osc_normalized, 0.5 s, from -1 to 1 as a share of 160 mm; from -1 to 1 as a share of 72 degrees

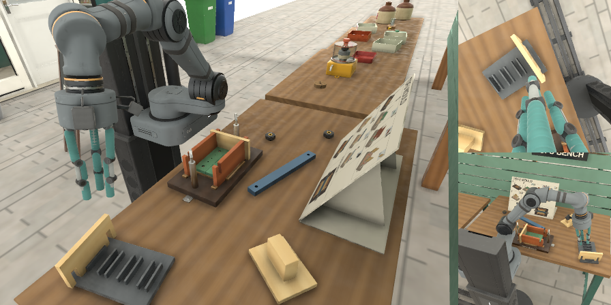R 273 -451 165, 7 -25 -97, -94 -34 2, 34. Base. Camera 745 -683 546, -45 69 -56, 85 52 -4

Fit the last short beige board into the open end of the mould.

[-0.043, -0.312, -0.226, 0.009, -0.013, -0.100, 0.47, 0.000, 0.000, 0.000]
